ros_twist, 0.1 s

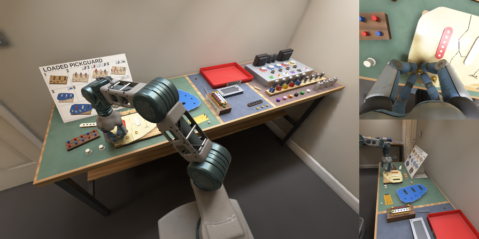R 537 337 44, 0 0 -100, -41 -91 0, 20, tips 0 -20 157, 19 0 157, 0 19 157, -19 0 157. Base. Head -13 47. Camera 17 145 647, 67 -16 -73, -23 -97 0

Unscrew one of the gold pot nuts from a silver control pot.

twist: {linear: {x: 0.000, y: 0.000, z: 0.000}, angular: {x: 0.00, y: 0.00, z: 0.00}}
gripper: {position: 0.012}
thumb: {thumb_x: 0.000, thumb_y: 0.026, thumb_z: -0.001}
index: {index_x: -0.029, index_y: 0.000, index_z: -0.001}
middle: {middle_x: 0.000, middle_y: -0.024, middle_z: -0.002}
ring: {ring_x: 0.021, ring_y: 0.000, ring_z: 0.000}
cmd_vel: {linear: {x: 0.000, y: 0.000}, angular: {z: 0.00}}
head: {pan: 0.00, tilt: 0.00}
